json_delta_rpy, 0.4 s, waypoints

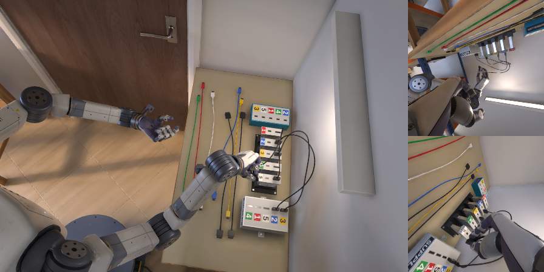R 572 -506 987, -4 -65 -76, 95 21 -23, 3, tips 12 37 124, 23 53 126, 5 56 125, -10 43 56, -22 42 51. L 594 -175 997, 28 -57 77, 32 81 49, 11, tips 15 -29 124, 15 -65 125, 6 -44 74, -10 -40 66, -21 -39 59. Base. Camera 207 -480 2000, 37 17 -91, 50 -86 4

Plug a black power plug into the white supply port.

{"right": {"position": {"x": -18.1, "y": -29.8, "z": -10.8}, "rotation": {"roll": 5.3, "pitch": 9.0, "yaw": -4.5}, "grip": 0.00, "thumb": {"thumb_x": 6.6, "thumb_y": 26.9, "thumb_z": -11.9}, "index": {"index_x": -3.4, "index_y": -16.0, "index_z": -6.7}, "middle": {"middle_x": -0.3, "middle_y": -12.8, "middle_z": -6.2}, "ring": {"ring_x": 0.3, "ring_y": 0.3, "ring_z": -0.4}, "little": {"little_x": 0.4, "little_y": 0.0, "little_z": -0.1}}, "left": {"position": {"x": -2.4, "y": 5.4, "z": -8.2}, "rotation": {"roll": -0.1, "pitch": 0.2, "yaw": -0.3}, "grip": 0.12, "thumb": {"thumb_x": 0.1, "thumb_y": -0.1, "thumb_z": -0.1}, "index": {"index_x": -0.4, "index_y": -0.1, "index_z": -0.2}, "middle": {"middle_x": -0.2, "middle_y": -0.2, "middle_z": 0.3}, "ring": {"ring_x": -0.1, "ring_y": 0.4, "ring_z": -0.7}, "little": {"little_x": -0.6, "little_y": -0.1, "little_z": -0.8}}}
